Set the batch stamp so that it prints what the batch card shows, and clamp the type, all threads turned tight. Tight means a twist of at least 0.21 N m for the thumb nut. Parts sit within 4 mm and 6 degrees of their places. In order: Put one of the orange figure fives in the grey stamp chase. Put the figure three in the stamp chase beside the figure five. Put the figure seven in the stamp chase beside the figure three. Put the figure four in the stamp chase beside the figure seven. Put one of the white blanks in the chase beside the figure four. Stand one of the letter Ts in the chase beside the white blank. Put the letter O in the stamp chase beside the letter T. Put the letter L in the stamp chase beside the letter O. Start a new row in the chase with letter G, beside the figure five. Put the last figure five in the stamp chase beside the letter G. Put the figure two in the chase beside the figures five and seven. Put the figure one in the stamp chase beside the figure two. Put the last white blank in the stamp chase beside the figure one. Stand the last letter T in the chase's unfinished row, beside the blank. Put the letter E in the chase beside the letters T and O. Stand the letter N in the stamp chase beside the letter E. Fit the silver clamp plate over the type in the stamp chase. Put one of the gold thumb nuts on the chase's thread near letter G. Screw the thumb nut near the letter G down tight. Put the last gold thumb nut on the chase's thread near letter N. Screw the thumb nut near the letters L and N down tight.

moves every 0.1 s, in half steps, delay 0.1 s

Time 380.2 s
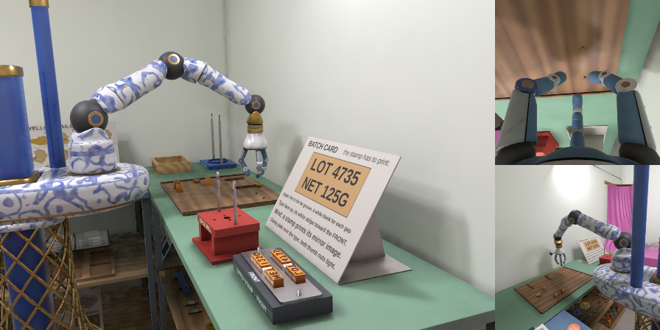C510 R508579641498600499598501479041t500472647i525514647m476514647e437482625

R510526608503462497500
R511526606503462497500
R509528594503466499500
R509528575503474499500
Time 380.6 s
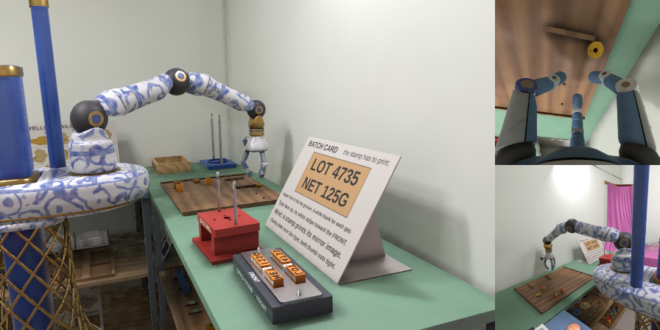C510 R509584662499600499600501504041t500472647i525514647m476514647e439493630

R507524551503482499500
R503518533503488499500
R503510516
R502502505501498498500
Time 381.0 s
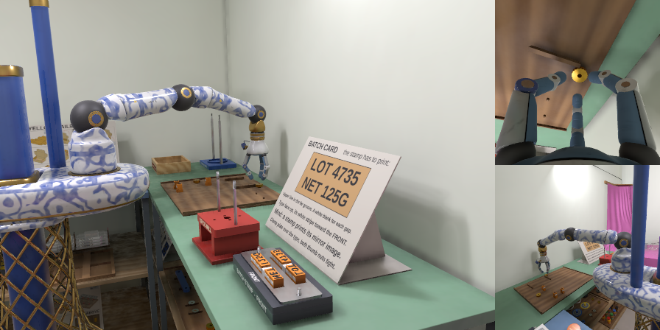C510 R510589672500600500599500517041t500472647i525514647m476514647e442508631

hold
hold
R505518498
R508534494502500501500
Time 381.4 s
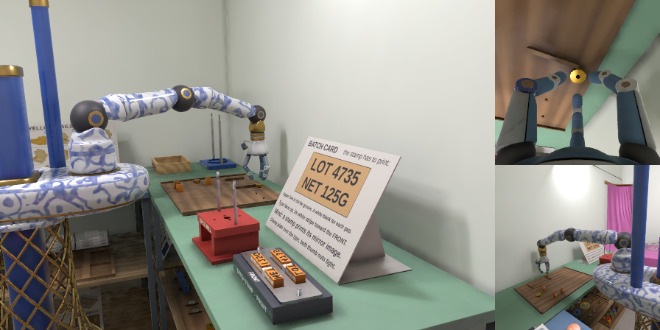C510 R511591672500600500599500517041t500472647i525514647m476514647e443509631

R508540496
R503534497
R501518498
R500504500
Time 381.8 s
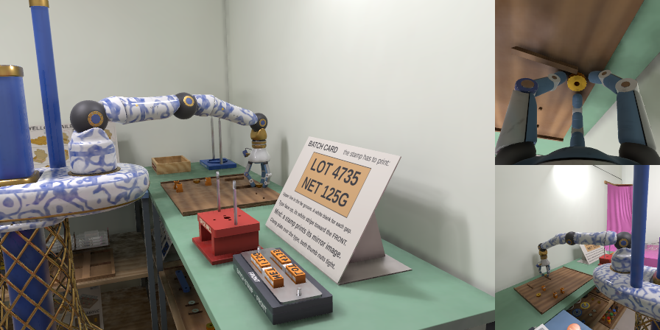C510 R511598671500600500599500517041t500472647i525514647m476514647e444515630

hold
Rt500504500i498499500m503498500
R500500500t500506500i496498500m505497500
Rt500506500i496498500
Rt500506500i496498500m505497500
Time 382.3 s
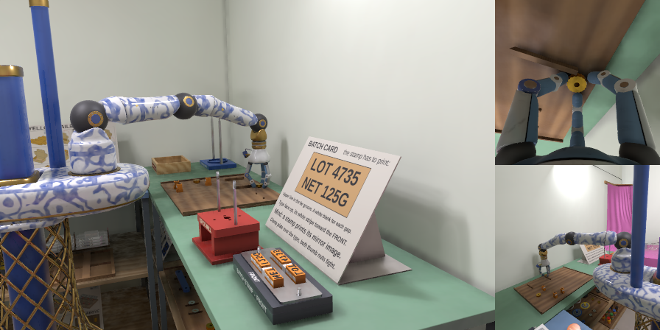C510 R511598671500600500599500517034t500476647i523513647m479512647e444515630

Ri496498500m504498500
Rt500501500i496498500
Rt500508497i491495496m509495496
Rt500514493i484490491m516491491
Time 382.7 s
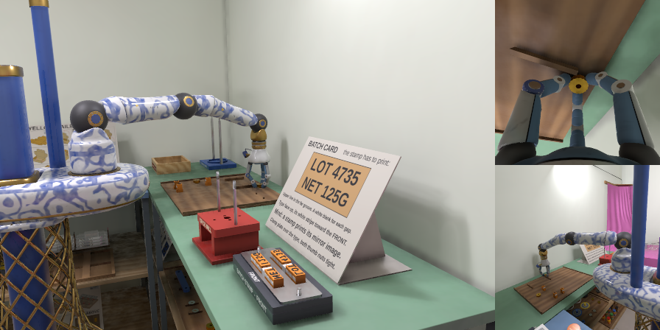C510 R511598671500600501599500517025t500480647i519511647m483509647e444515630

Rt500513494i486491492m514492492
Rt500507497i492494496m508496496
Ri493494496m507497497
Rt500506497
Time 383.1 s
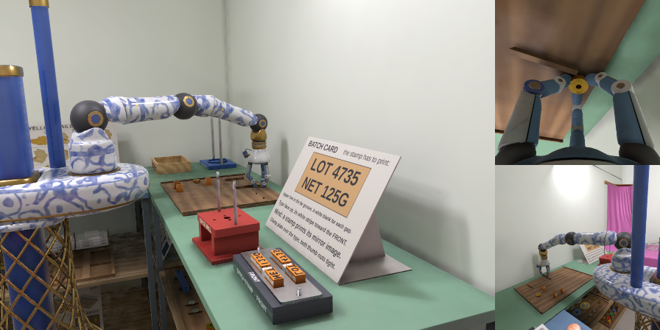C510 R511598671500600500599500517023t500481646i519511646m484509646e444515630

Rm506497497
R500496500
R500480500t500508497i491494496m507496496
R501462498t500509496i490493495m509495495
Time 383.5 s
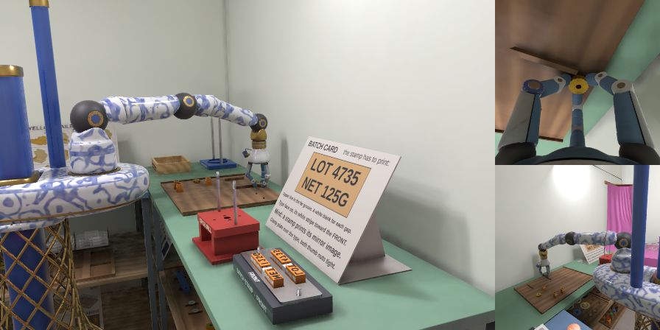C510 R512597671500600500599500517024t500481646i519511646m484509646e444515630

R498456493i489492494m510495495
R499456485500502500500
R498462476t500509496
R499470468498504499500t500510496i488492494e487454502
